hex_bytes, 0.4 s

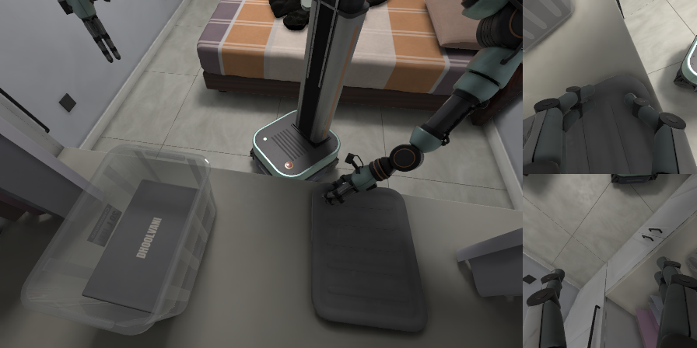R -501 417 729, 0 100 0, 57 0 -82, 126, tips 0 -75 146, 12 74 147, -12 74 147. L 194 682 333, -69 72 -6, 40 45 80, 41, tips 0 29 145, 12 -29 147, -12 -28 146. Camera 731, -3 86 51, 100 3 0

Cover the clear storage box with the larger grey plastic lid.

800800800800800800000800800800800800800800800800A4383A9968008008009E780080F7FD800800800800800800
